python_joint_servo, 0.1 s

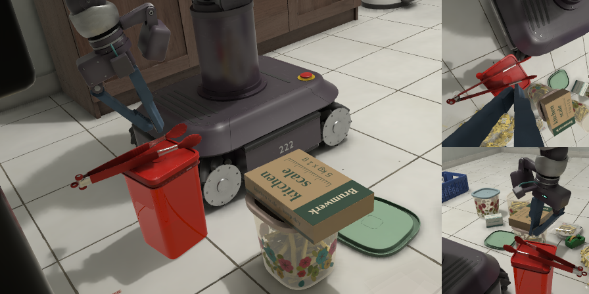R joints -28 32 1 20 -141 -5 93, 349 235 301, -23 8 -97, -94 24 24, 1. Torso joints 14. Camera 682 1048 729, -44 -75 -50, -81 57 -13
arm.servo_j([-0.494, 0.566, 0.011, 0.347, -2.454, -0.095, 1.616])
arm.gripper.move(0.001)
torso.move(0.014)

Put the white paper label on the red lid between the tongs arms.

arm.servo_j([-0.532, 0.575, 0.056, 0.326, -2.713, -0.110, 1.696])
arm.gripper.move(0.000)
